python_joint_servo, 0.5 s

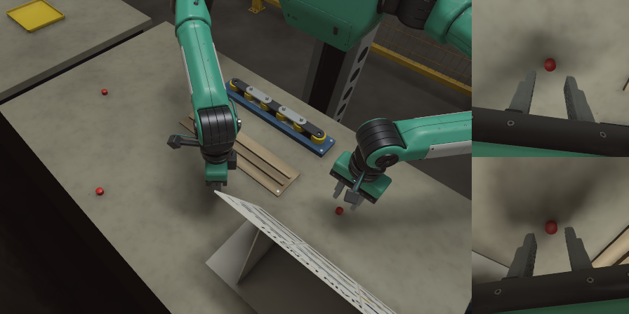R joints 91 -9 -107 49 -79 78 -78, 684 122 49, 1 -2 -100, -71 -70 1, 36. L joints 89 69 -98 112 -93 82 -137, 514 382 67, 0 -1 -100, 1 -100 1, 36. Torso joints 627. Base. Camera 987 446 742, -45 -40 -80, -68 73 2
right.servo_j([1.581, -0.156, -1.862, 0.854, -1.383, 1.364, -1.363])
right.gripper.move(0.036)
left.servo_j([1.548, 1.211, -1.703, 1.958, -1.630, 1.425, -2.384])
left.gripper.move(0.036)
torso.move(0.627)
base.move(0.000, 0.000, 0.000)

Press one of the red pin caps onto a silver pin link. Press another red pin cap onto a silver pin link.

left.servo_j([1.517, 1.204, -1.712, 1.950, -1.658, 1.392, -2.379])
